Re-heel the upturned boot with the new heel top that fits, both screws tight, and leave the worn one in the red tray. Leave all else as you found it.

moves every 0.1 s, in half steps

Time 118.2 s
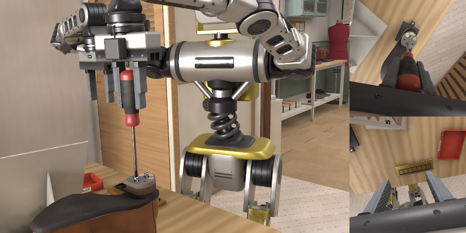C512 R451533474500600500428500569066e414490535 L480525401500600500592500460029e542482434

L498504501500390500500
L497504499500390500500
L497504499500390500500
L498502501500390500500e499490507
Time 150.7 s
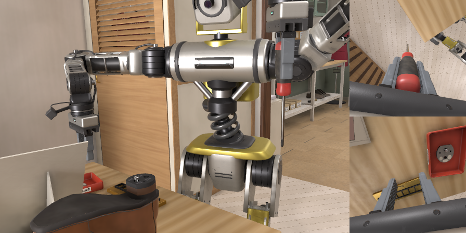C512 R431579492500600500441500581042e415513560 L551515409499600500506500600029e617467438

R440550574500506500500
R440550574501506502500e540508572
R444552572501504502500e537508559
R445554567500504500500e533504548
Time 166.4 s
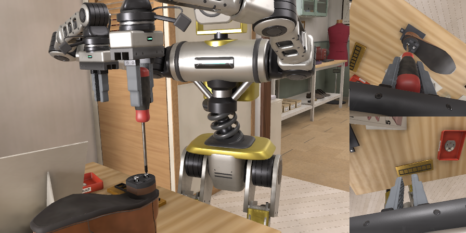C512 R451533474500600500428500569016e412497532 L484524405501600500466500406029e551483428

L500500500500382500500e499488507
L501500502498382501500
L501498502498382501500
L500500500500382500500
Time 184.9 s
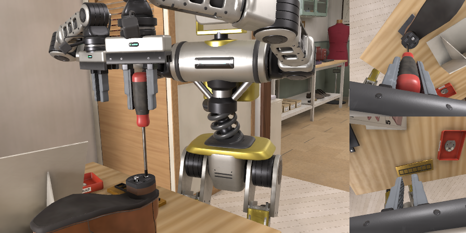C512 R451533474500600500428500569016e412497532 L484526405499600499403500526029e552488425

L500504500499610498500
L500504500502570499500
hold
hold
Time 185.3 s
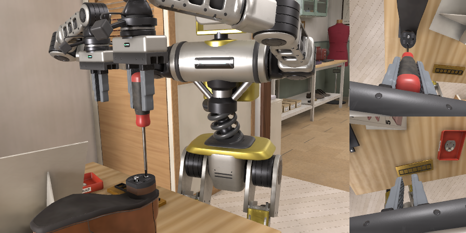C512 R451533474500600500428500569016e412497532 L484526405499600500438500578029e551489425

L500504500499502498500
hold
L502502499500496500500
L502496499500478500500
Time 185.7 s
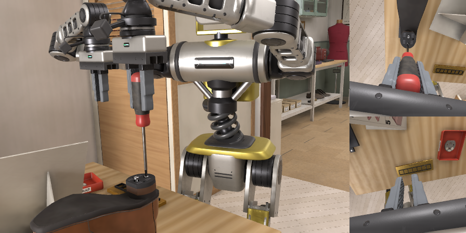C512 R451533474500600500428500569016e412497532 L484526406499600499437500578029e551488425

L502492499500454500500
L502492499500422500500
L500496500500396500500
L500498500500386500500e498488505
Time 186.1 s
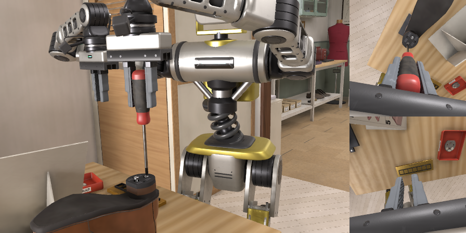C512 R451533474500600500428500569016e412497532 L484525405500600499406500533029e551487426

L500500500500384500500
L500500500501382502500
L500498500501382502500
L502498499500382500500
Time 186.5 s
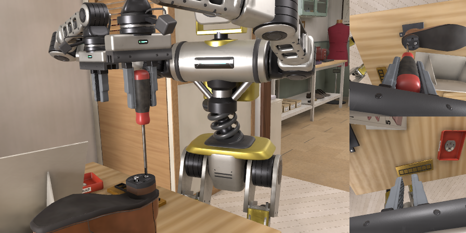C512 R451533474500600500428500569016e412497532 L484525405500600500415500447029e551485427

L501500502500384500500
L501500502500384500500
L500500500500382500500
L500500500500382500500e499486507
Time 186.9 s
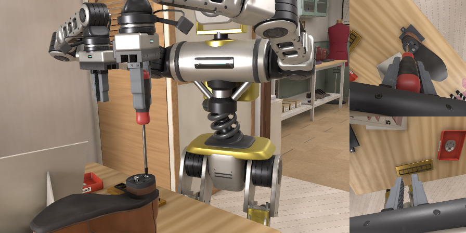C512 R451533474500600500428500569016e412497532 L484525405501600500488500401029e551484427

L501498502500382500500
L501498502500382500500
L500500500500384500500
L500500500500384500500
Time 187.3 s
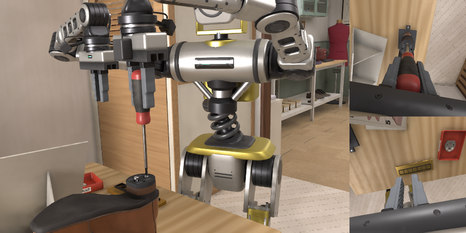C512 R451533474500600500428500569016e412497532 L484525406500600501570500428029e551482428

L498500501500382500500
L500500500500382500500
L498498501500382500500
L500498500500382500500
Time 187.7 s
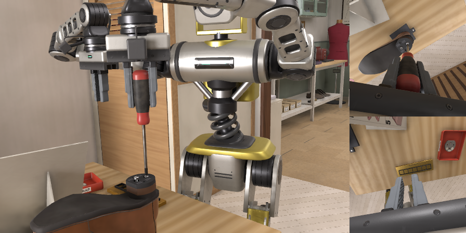C512 R451533474500600500428500569016e412497532 L484525406500600501600500498029e552480429

L500500500500388500500e499484510
L500506500500412500500
L498510501500448500500
L500508500500518500500
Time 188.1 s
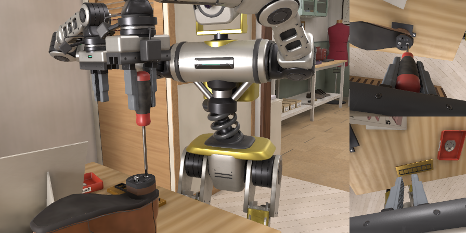C512 R451533474500600500428500569016e412497532 L484526406499600500573500568029e551478431

L502504499500582500500
L502504499500612500500
L502504499499616498500
L502504499499616498500
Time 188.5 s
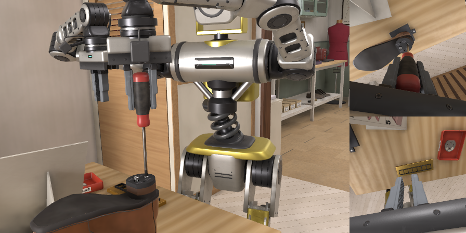C512 R451533474500600500428500569016e412497532 L484526406500600500600500502029e552480429

L502504499500618500500
L501504497500618500500
L501504497499618498500
L499504498499618498500
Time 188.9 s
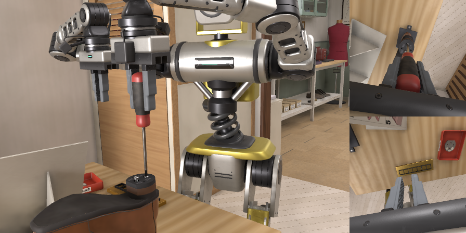C512 R451533474500600500428500569016e412497532 L484526406500600501565500424029e552483428

L499504498499618498500
L501504497500618500500
L501504497500616500500
L499504498500616500500e501504497
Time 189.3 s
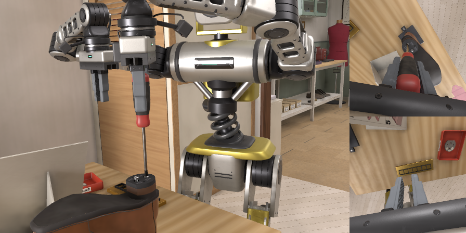C512 R451533474500600500428500569016e412497532 L484527405500600500482500402029e551485427

L499504498500618500500
L500504500500618500500
L500504500500618500500
L499504498500618500500
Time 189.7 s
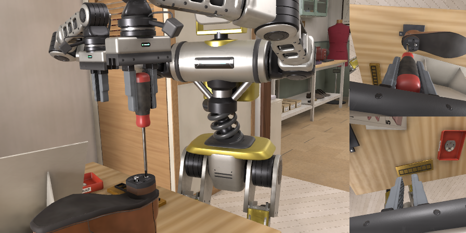C512 R451533474500600500428500569016e412497532 L484527405500600499412500452029e552486426

L499504498499618498500
L500504500499616498500
L500504500500616500500
L499504498502618499500
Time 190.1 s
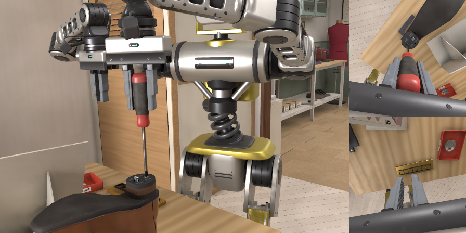C512 R451533474500600500428500569016e412497532 L484527406500600499404500526029e552488425

L500504500501610497500
L500504500499568498500
L502504499500524500500
hold
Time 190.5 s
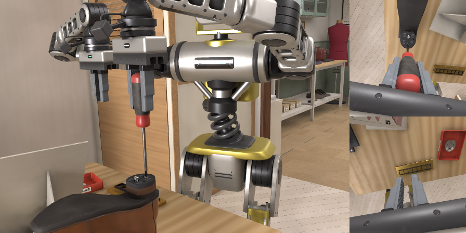C512 R451533474500600500428500569016e412497532 L484527406499600499438500578029e552489425

hold
L500496500499478498500
L500492500499452498500
L502492499500422500500
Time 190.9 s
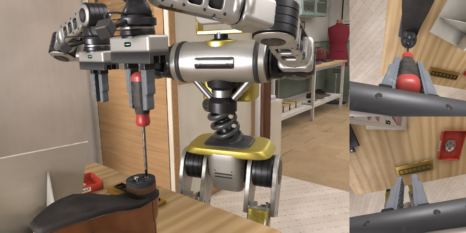C512 R451533474500600500428500569016e412497532 L484526405500600499425501566029e551488425

L502496499501396502500e499488503
L502498499500384500500
L500498500500382500500
L498500501500384500500
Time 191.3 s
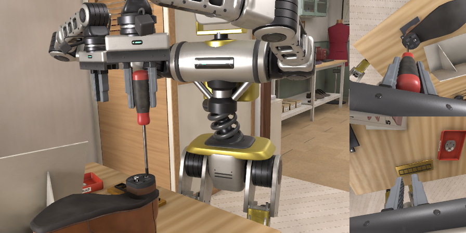C512 R451533474500600500428500569016e412497532 L484525405500600499401500489029e551486426

L500500500500384500500
L500498500498382501500
L501498502498382501500
L501500502501382502500
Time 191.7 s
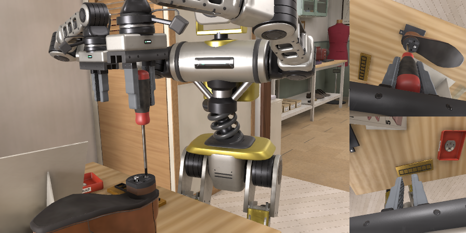C512 R451533474500600500428500569016e412497532 L484525405501600499446500416029e551485427

L502500499501382502500e502486504
L502500499500384500500
L499498503500384500500
L499500503500382500500
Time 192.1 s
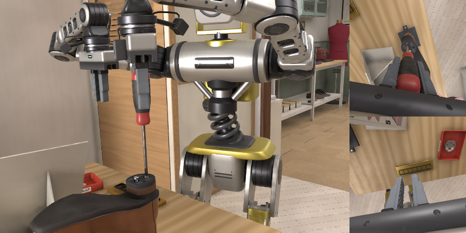C512 R451533474500600500428500569016e412497532 L484525406500600500532500405029e551483428

L500500500500382500500
L500500500500382500500
L498498501500382500500
L498500501500384500500
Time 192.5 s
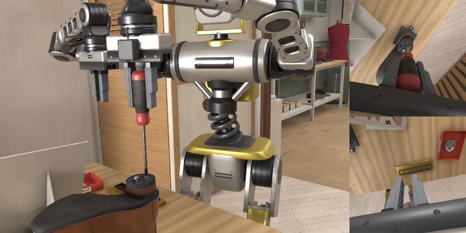C512 R451533474500600500428500569016e412497532 L484525406500600501594500466029e551481429

L500500500500384500500
L500500500500382500500
L500500500500386500500e499484510
L500506500500412500500
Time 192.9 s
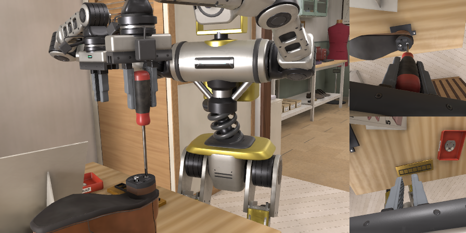C512 R451533474500600500428500569016e412497532 L484526406500600501586500551029e551478430

L500510500500448500500
L500508500500512500500
L502504499500572500500
L502504499500600500500
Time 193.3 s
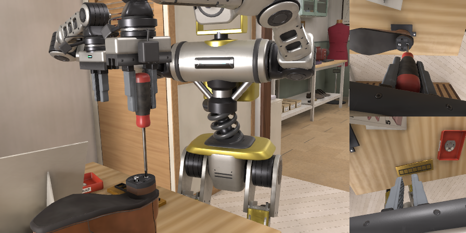C512 R451533474500600500428500569016e412497532 L484527406499600500583500556029e552479430

L502504499499606498500
L502504499499608498500
L502504499502608499500
L501504497502608499500
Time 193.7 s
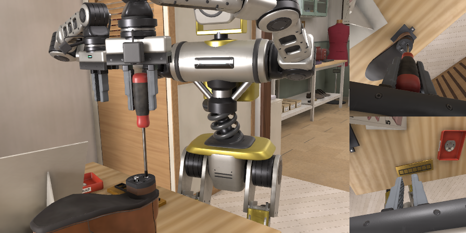C512 R451533474500600500428500569016e412497532 L484527406500600501596500471029e552481428

L502504499499606498500
L500504500499606498500
L502504499500608500500
L501504497500608500500
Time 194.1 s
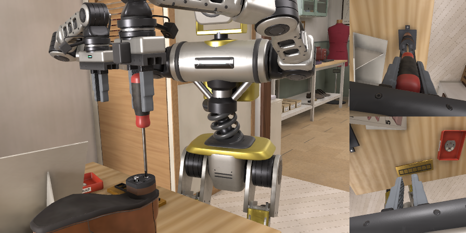C512 R451533474500600500428500569016e412497532 L484527406500600500546500411029e552483427

L501504497500608500500
L499504498499606498500
L499506498499606498500e499504498
L499506498500608500500
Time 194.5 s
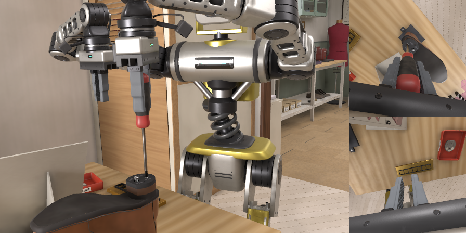C512 R451533474500600500428500569016e412497532 L484527406501600500469500405029e551485427

L501506497500608500500
L499506498500606500500
L499506498500600500500
L499506498500564500500
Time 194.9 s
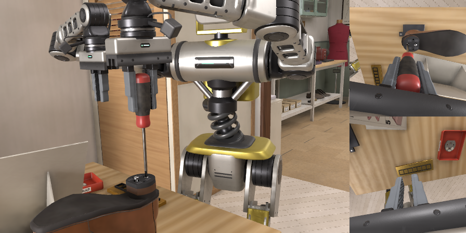C512 R451533474500600500428500569016e412497532 L484527405500600499412500453029e552486426

L500506500500526500500
hold
hold
L499506498501538497500
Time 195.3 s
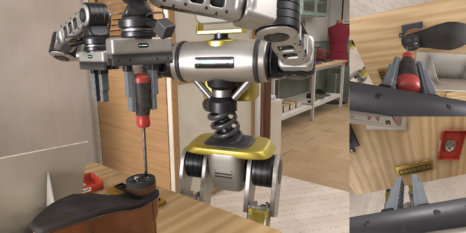C512 R451533474500600500428500569016e412497532 L484527405500600499408499461029e552486426

L499506498501566497500
L500506500500550500500
hold
hold
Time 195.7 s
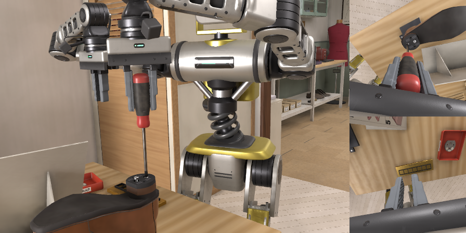C512 R451533474500600500428500569016e412497532 L484527405500600499401499488029e552487425

hold
L500502500502498499500
L500500500502488499500
L500494500500490500500
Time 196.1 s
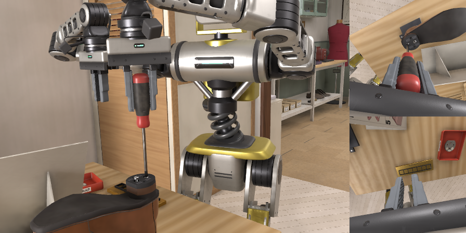C512 R451533474500600500428500569016e412497532 L484527405500600500401500486029e551487426

L501488502500488500500
L501484502500450500500
L500488500500408500500
L498490496500388500500
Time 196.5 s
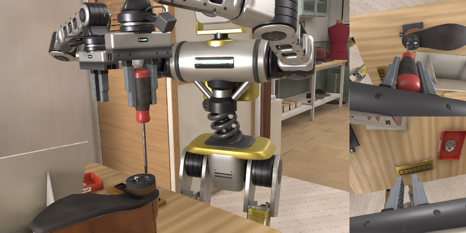C512 R451533474500600500428500569016e412496532 L484524405500600500414500448029e551485427

L494490494500384500500
L493490495500384500500
L494492494500384500500
L494494494500386500500e487488514
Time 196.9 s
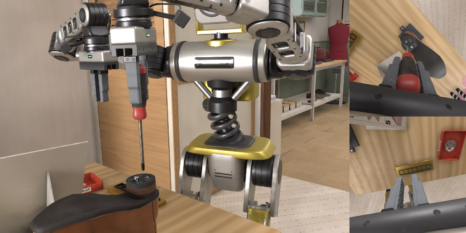C512 R451533474500600500428500569016e412496532 L483522404501600500486500401029e548484429

L494496494500386500500
L493498495498384501500
L492500493498384501500
L493500492500384500500
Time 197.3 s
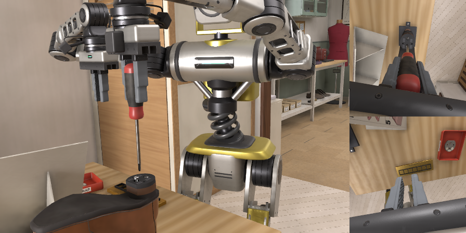C512 R451533474500600500428500569016e412497532 L481522403500600500567500426029e545483431

L493500495500384500500
L493500495500384500500
L494500494500384500500
L496500497500384500500
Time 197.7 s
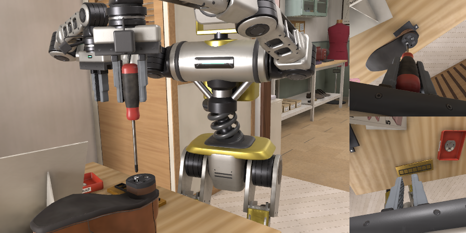C512 R451533474500600500428500569016e412497532 L480522401500600501600500505029e542483434

L497500499500386500500
L499500498500386500500
L500500500500384500500
L500500500500384500500
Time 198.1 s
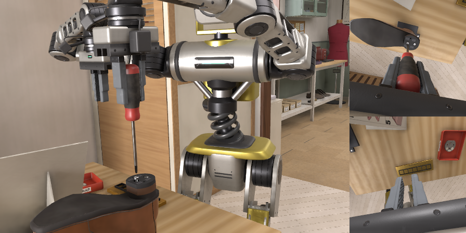C512 R451533474500600500428500569016e412497532 L479522401500600500560500580029e542483434

L500500500500392500500
L500500500500432500500
hold
hold
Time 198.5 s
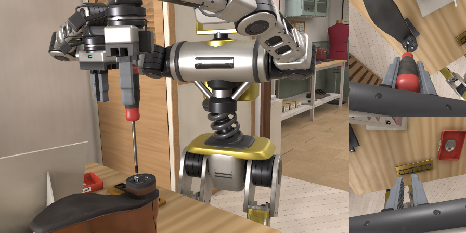C512 R451533474500600500428500569016e412497532 L479522401500600500512500599029e542482434

L500500500500500500500
hold
L500500500500496500500
L500504500501472502500
L500508500501450502500
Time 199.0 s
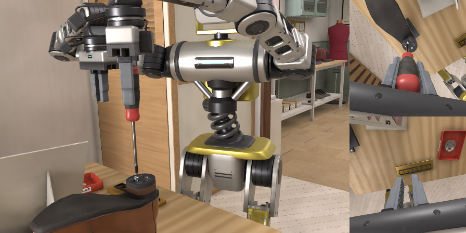C512 R451533474500600500428500569016e412497532 L479523401499600500503500600029e542482434

L500512500500464500500
L500514500500496500500
L500510500500546500500
L500506500500592500500
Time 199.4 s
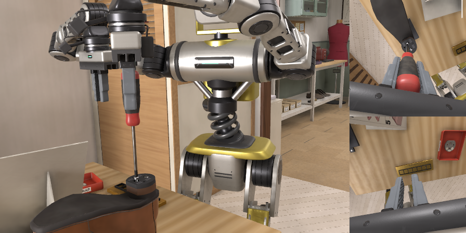C512 R451533474500600500428500569016e412496532 L479525401499600500502500600029e543483433

L500506500500612500500
L500506500500616500500
L500506500499618498500
L500506500499618498500
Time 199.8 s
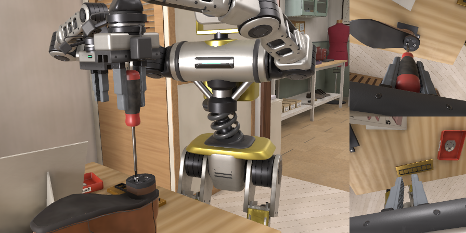C512 R451533474500600500428500569016e412497532 L479525401499600500569500572029e543484432

L502504499500616500500
L502504499502616499500
L502504499499616498500
L500504500499616498500
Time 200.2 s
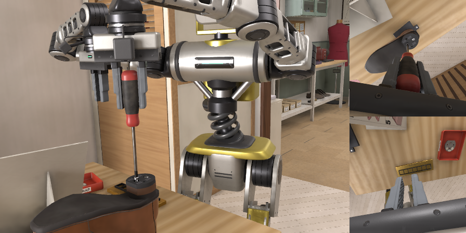C512 R451533474500600500428500569016e412497532 L480525401500600501600500493029e543485432

L502504499500616500500
L502504499500616500500
L501504497500616500500e498500501
L499504498499616498500
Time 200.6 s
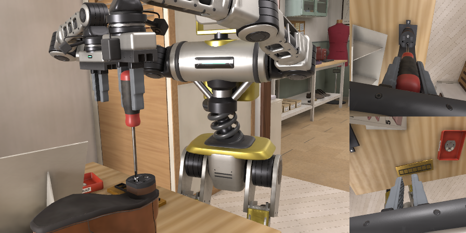C512 R451533474500600500428500569016e412497532 L480525401500600501550501413029e543486432

L500504500499616498500
L500504500499616498500
L501504497502616499500
L499504498502616499500
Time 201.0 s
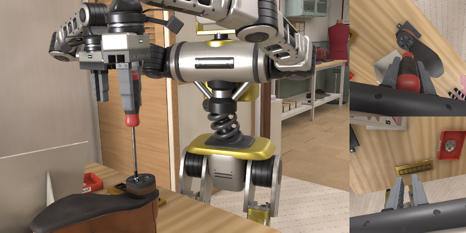C512 R451533474500600500428500569016e412497532 L480525401500600499476500403029e543486432

L500504500499616498500
L500504500499618498500
L499504498502616499500
L499504498502616499500
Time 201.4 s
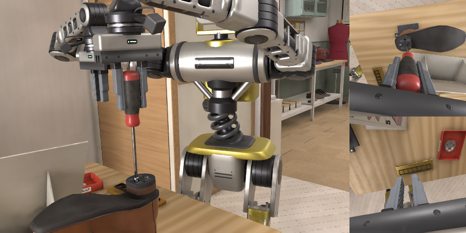C512 R451533474500600500428500569016e412497532 L480525401500600499406500466029e543487431

L500504500499616498500
L500504500500616500500
L500504500500616500500
L500504500500608500500
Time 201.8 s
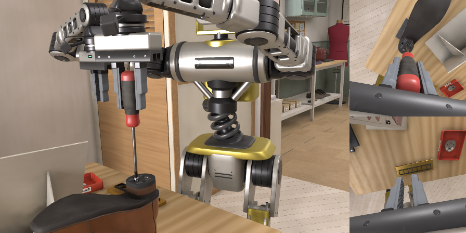C512 R451533474500600500428500569016e412497532 L479525401499600499414499551029e543488430

L500504500499568498500
L500504500499526498500
hold
hold
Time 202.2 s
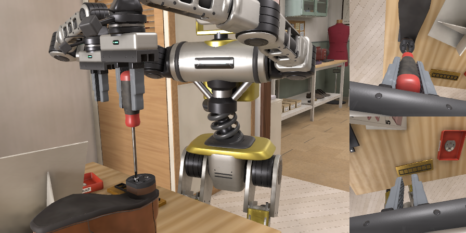C512 R451533474500600500428500569016e412497532 L479525401499600499433500574029e543488430

hold
L501496497502478499500
L501492497502450499500
L500492500500420500500
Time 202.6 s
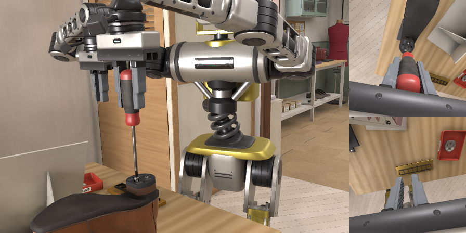C512 R451533474500600500428500569016e412497532 L479524401500600500416500554029e542488431

L501496502497396499500
L503498501500386500500
L500498500500384500500
L500500500500382500500
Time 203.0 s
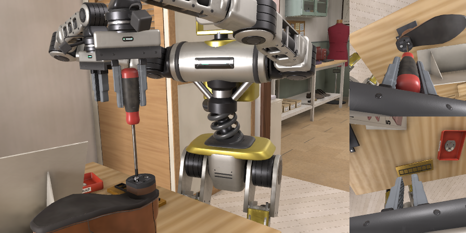C512 R451533474500600500428500569016e412497532 L480524401500600499402500482029e542487432

L501500502500382500500
L502500499500382500500e503492505
L502498499500384500500
L500498500498384501500
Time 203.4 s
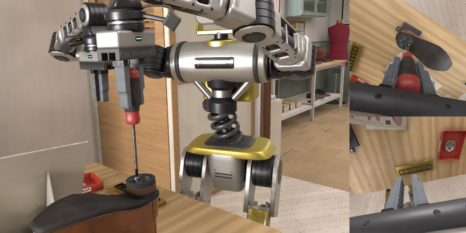C512 R451533474500600500428500569016e412497532 L480524401501600500462500408029e542486433

L499500503498382501500
L501500502500382500500
L500500500500382500500
L500500500500382500500
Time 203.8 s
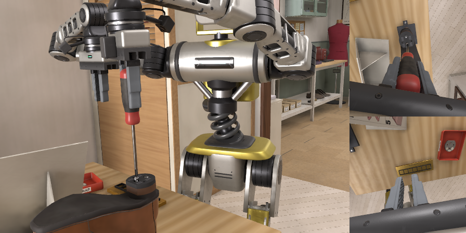C512 R451533474500600500428500569016e412497532 L480524401501600500549500413029e542486433

L501500502500384500500
L500498500500384500500
L498498501500382500500
L498500501500382500500
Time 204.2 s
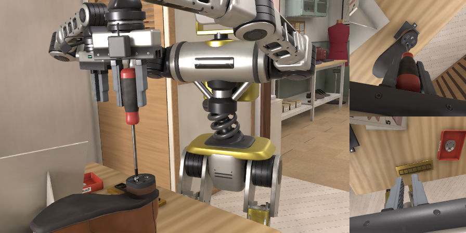C512 R451533474500600500428500569016e412497532 L480524401500600501599500483029e542485433

L500500500498382501500
L500498500498382501500
L500500500500388500500
L500506500502412499500
